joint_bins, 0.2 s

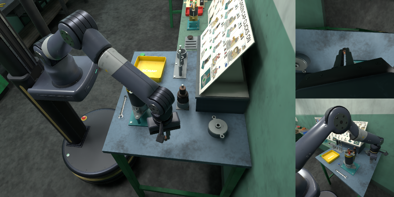R joints 27 64 51 -1 65 44, 601 -274 75, -1 -1 -100, -94 -34 1, 9. Torso joints 529. Base. Camera 705 -663 793, -22 61 -76, 97 17 -14

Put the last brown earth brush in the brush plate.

124 102 155 128 127 118 15 128 128 128 128
